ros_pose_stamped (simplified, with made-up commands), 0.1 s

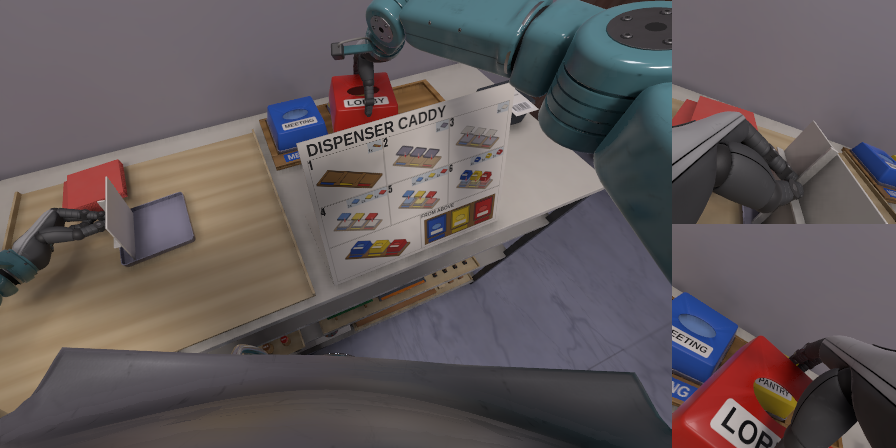R 682 -36 191, 1 0 -100, 99 14 1, 96, tips 15 -22 117, 21 116 119, 4 116 121. L 397 476 89, 48 -81 -34, -86 -52 2, 0, tips 15 -38 124, 17 -51 125, 6 -45 63. Base. Camera 122 2 565, 51 2 -86, 4 -100 0
right_pose: {position: {x: 0.6821, y: -0.0356, z: 0.1911}, orientation: {x: 0.657, y: 0.754, z: 0.003, w: 0.001}}
right_gripper: {position: 0.0960}
right_thumb: {thumb_x: 0.0152, thumb_y: -0.0217, thumb_z: 0.1174}
right_index: {index_x: 0.0213, index_y: 0.1156, index_z: 0.1190}
right_middle: {middle_x: 0.0043, middle_y: 0.1155, middle_z: 0.1212}
left_pose: {position: {x: 0.3974, y: 0.4760, z: 0.0894}, orientation: {x: 0.716, y: -0.397, z: 0.496, w: 0.290}}
left_gripper: {position: 0.0000}
left_thumb: {thumb_x: 0.0154, thumb_y: -0.0379, thumb_z: 0.1244}
left_index: {index_x: 0.0168, index_y: -0.0508, index_z: 0.1253}
left_middle: {middle_x: 0.0063, middle_y: -0.0446, middle_z: 0.0626}
base: {forward: 0.0000, left: 0.0000, turn_left: 0.000}

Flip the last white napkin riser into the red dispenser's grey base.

right_pose: {position: {x: 0.6823, y: -0.0355, z: 0.1914}, orientation: {x: 0.657, y: 0.754, z: 0.003, w: 0.001}}
right_thumb: {thumb_x: 0.0137, thumb_y: -0.0190, thumb_z: 0.1183}
right_index: {index_x: 0.0210, index_y: 0.1101, index_z: 0.1213}
right_middle: {middle_x: 0.0048, middle_y: 0.1088, middle_z: 0.1222}
left_pose: {position: {x: 0.4142, y: 0.4469, z: 0.0881}, orientation: {x: 0.722, y: -0.386, z: 0.495, w: 0.290}}
left_gripper: {position: 0.0001}
left_thumb: {thumb_x: 0.0150, thumb_y: -0.0467, thumb_z: 0.1217}
left_index: {index_x: 0.0176, index_y: -0.0462, index_z: 0.1235}
